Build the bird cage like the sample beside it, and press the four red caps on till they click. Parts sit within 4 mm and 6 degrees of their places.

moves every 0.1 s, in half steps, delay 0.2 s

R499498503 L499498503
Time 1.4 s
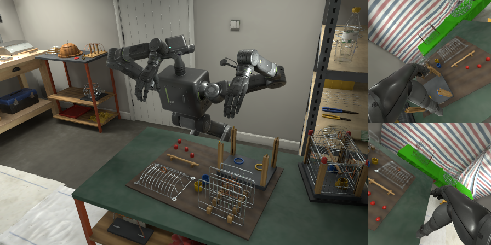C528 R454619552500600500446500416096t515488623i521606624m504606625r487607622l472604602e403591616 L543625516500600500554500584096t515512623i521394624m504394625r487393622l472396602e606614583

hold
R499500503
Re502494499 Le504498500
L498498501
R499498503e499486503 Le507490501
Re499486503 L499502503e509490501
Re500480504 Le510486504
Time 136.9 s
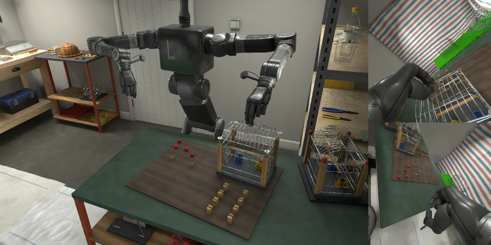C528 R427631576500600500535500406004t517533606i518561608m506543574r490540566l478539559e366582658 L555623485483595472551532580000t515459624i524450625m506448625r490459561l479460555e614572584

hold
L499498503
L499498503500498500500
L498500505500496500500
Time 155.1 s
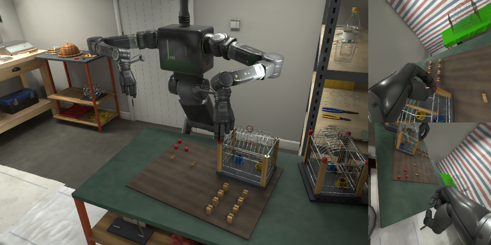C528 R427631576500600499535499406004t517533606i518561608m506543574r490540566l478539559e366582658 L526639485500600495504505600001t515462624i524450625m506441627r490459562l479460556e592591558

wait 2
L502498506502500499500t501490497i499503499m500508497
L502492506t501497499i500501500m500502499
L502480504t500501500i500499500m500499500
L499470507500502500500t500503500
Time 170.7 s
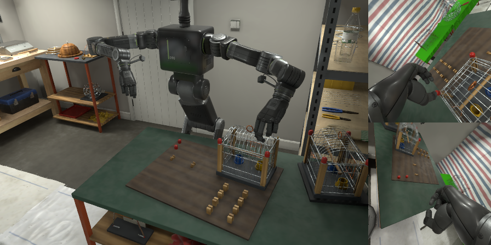C528 R427631576500600500535500406004t517533606i518561608m506543574r490540566l478539559e366582659 L563626462500600499574500568028t515475625i524432625m506432625r490459566l479461560e588587553

L407518584497502499500
L407524582497502499500
L407528582
L407528582497500499500
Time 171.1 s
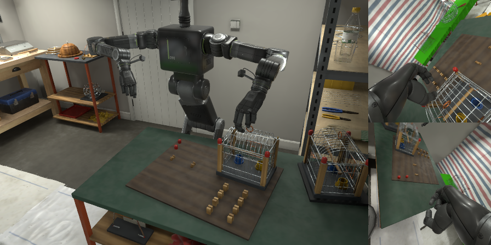C528 R427631576500600500535500406004t517533606i518561608m506543574r490540566l478539559e366582658 L546625478502600497574500567028t515475625i524432625m506432625r490459566l479461560e598585562

L407530582497500499500
L408528582497500499500
L407528582497500499500e494502492
L408528582497500499500
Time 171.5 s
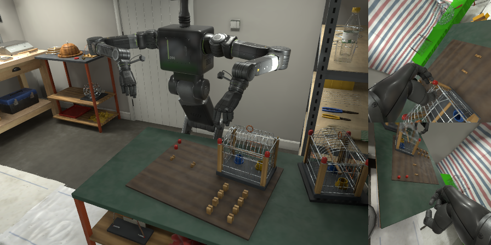C528 R427631576500600500535500406004t517533606i518561608m506543574r490540566l478539559e366582658 L528631494503600495574501567028t515475625i524432625m506432625r490459566l479461560e601585565

L408526582497500499500
L407528582497500499500
L408528582497500499500
L407532582497500499500
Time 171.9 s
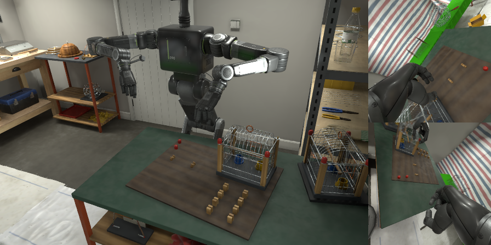C528 R427631576500600500535500406004t517533606i518561608m506543574r490540566l478539559e366582658 L511637509504600493574502567028t515475625i524432625m506432625r490459566l479461560e599586563

L410536581497500499500
L413540577497500499500
L420554573
L429570564497500499500
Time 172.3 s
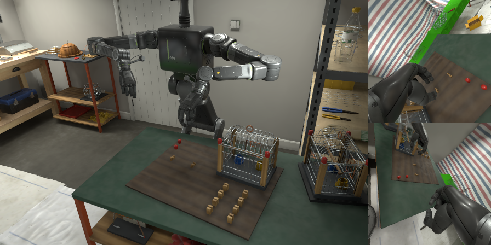C528 R427631576500600500535500406004t517533606i518561608m506543574r490540566l478539559e366582658 L494643524505599491574502567028t515475625i524432625m506432625r490459566l479461560e590593556

L445588549
L463598535499500498500
L479598522e472546505
L490586513
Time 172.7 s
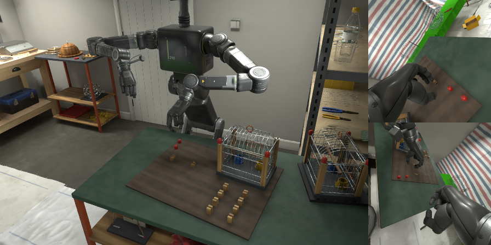C528 R427631576500600500535500406004t517533606i518561608m506543574r490540566l478539559e366582658 L481658536506599490574503567028t515475625i524432625m506432625r490459566l479461560e577605551

L498562505498500501500
L502542504
L501518502
hold
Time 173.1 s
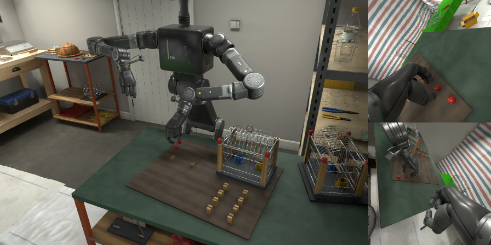C528 R427631576500600500535500406004t517533606i518561608m506543574r490540566l478539559e366582658 L479672538506599490574502567028t515475625i524432625m506432625r490459566l479461560e573613553

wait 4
L502498499
hold
hold
hold
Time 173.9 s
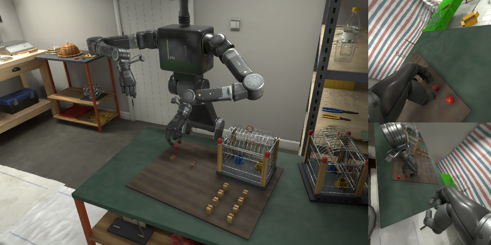C528 R427631576500600500535500406004t517533606i518561608m506543574r490540566l478539559e366582658 L479675538506599489574503567028t515475625i524432625m506432625r490459566l479461560e573615553

L502500499
L504504498498500501500
L504512498
L503520501
L501524502
